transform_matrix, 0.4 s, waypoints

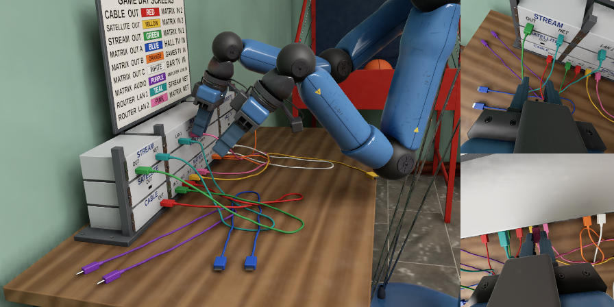R 619 211 151, 40 0 -92, 1 -100 0, 14. L 481 423 176, 67 12 -73, 18 -98 0, 32. Base. Camera 169 1279 446, 31 -90 -30, -95 -31 -6
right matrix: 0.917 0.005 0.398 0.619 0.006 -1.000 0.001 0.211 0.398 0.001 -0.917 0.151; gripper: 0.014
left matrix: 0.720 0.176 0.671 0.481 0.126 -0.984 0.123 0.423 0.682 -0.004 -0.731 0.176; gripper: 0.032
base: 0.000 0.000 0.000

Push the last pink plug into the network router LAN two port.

right matrix: 0.911 0.006 0.413 0.633 0.007 -1.000 -0.002 0.211 0.413 0.004 -0.911 0.150; gripper: 0.000
left matrix: 0.725 0.172 0.667 0.483 0.124 -0.985 0.120 0.423 0.677 -0.004 -0.736 0.175
